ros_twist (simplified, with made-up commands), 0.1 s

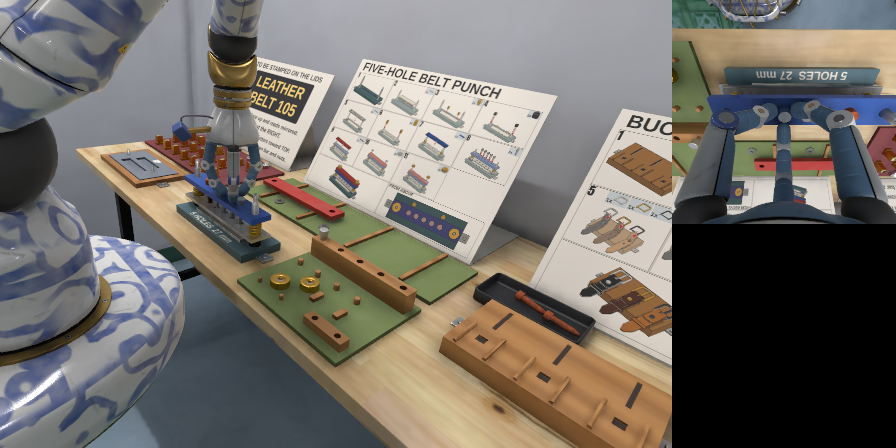R 402 160 92, 0 0 -100, 50 87 0, 19, tips 0 -17 146, 16 9 146, -16 9 146. Base. Camera 29 -448 386, 66 61 -44, 72 -69 10

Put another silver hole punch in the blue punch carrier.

twist: {linear: {x: 0.000, y: 0.000, z: 0.000}, angular: {x: 0.00, y: 0.00, z: 0.00}}
gripper: {position: 0.021}
thumb: {thumb_x: 0.000, thumb_y: 0.000, thumb_z: 0.000}
index: {index_x: 0.000, index_y: 0.000, index_z: 0.000}
middle: {middle_x: 0.000, middle_y: 0.000, middle_z: 0.000}
cmd_vel: {linear: {x: 0.000, y: 0.000}, angular: {z: 0.00}}
